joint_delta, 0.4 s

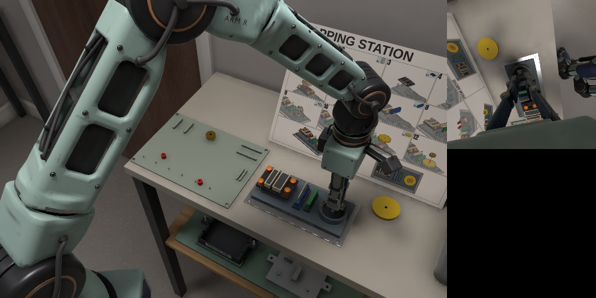R joints 47 42 -21 96 19 45 48, 278 -465 72, 0 -1 -100, -82 57 -1, 16. Torso joints 334. Base. Camera -205 -255 775, 67 1 -74, -5 -100 -6

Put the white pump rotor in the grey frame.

R504516506501507484495493 B500500500
